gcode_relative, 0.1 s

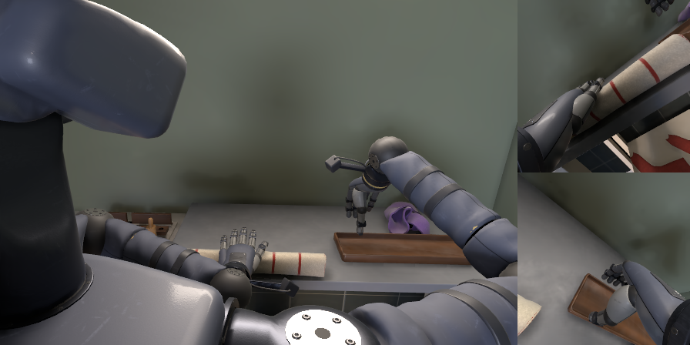R 597 -350 953, 0 0 -100, 100 8 0, 69, tips 15 5 125, 21 89 126, 4 89 125, -12 89 121, -28 91 109. L 493 -99 845, 53 4 -85, -84 -8 -53, 29, tips 56 -104 74, 27 -144 97, 4 -153 102, -17 -145 97, -40 -123 85. Base. Camera -140 -194 1320, 94 11 -33, 12 -99 2

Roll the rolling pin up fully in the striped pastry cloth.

T1 G91 G1 X0.0 Y0.0 Z0.0 A0.0 B0.0 C0.0 S69.6
T2 G91 G1 X-0.1 Y0.0 Z2.2 A0.0 B0.0 C0.0 S30.1
